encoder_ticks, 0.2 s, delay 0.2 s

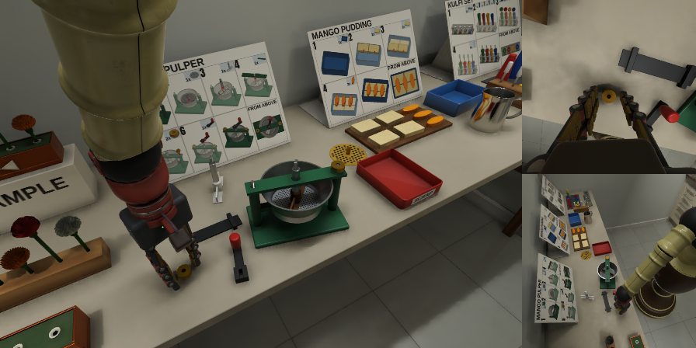R joints -22 29 31 83 0 36 0, 594 235 30, 0 0 -100, 38 -92 0, 42. Torso joints 255. Base. Camera 256 168 506, 72 -24 -65, -37 -93 -7
1793,2375,2406,2991,2052,2462,2043,42,255,0,0,2048

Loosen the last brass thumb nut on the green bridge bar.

1822,2302,2386,3027,2050,2516,2208,42,255,0,0,2048
